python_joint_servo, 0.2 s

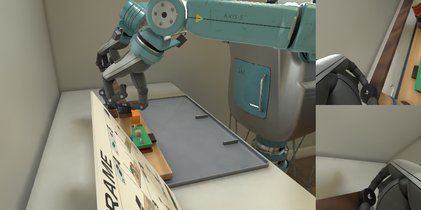R joints 119 8 -103 66 73 -96 103, 652 -108 186, 1 0 -100, 66 -75 1, 13, tips 16 27 107, 17 66 108, 6 44 63. L joints 114 45 -93 78 97 -59 -1, 650 234 188, 0 1 -100, -83 56 0, 16, tips 18 -25 106, 17 -68 108, 7 -45 63. Torso joints 211. Base. Camera 708 698 384, -26 -89 -37, -96 28 -1
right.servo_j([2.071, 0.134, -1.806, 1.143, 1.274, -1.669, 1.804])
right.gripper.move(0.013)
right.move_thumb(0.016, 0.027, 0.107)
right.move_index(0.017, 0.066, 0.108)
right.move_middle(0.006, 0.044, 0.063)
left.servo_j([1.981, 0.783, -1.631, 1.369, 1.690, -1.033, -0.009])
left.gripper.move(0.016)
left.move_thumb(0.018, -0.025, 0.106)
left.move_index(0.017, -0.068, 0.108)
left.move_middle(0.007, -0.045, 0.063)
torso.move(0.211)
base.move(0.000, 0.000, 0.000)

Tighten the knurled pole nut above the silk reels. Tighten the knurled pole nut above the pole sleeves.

right.servo_j([2.071, 0.130, -1.806, 1.135, 1.275, -1.671, 1.802])
right.gripper.move(0.000)
right.move_thumb(0.018, 0.034, 0.103)
right.move_index(0.018, 0.057, 0.104)
left.servo_j([2.084, 0.773, -1.771, 1.521, 1.406, -1.050, 0.650])
left.gripper.move(0.018)
left.move_thumb(0.018, -0.024, 0.107)
left.move_index(0.017, -0.069, 0.108)
